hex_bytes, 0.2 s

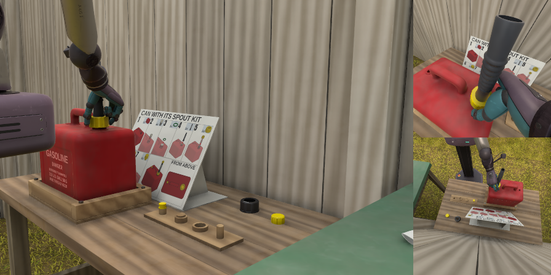R -314 127 1124, -36 90 26, 61 2 79, 62, tips 15 8 124, 23 85 126, 7 86 126, -10 40 66, -21 39 60. Base. Camera 390, 0 16 99, 100 0 0

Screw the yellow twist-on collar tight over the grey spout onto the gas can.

8138038079F17F34385A7800800800800800800800800800800800800800800800800800800
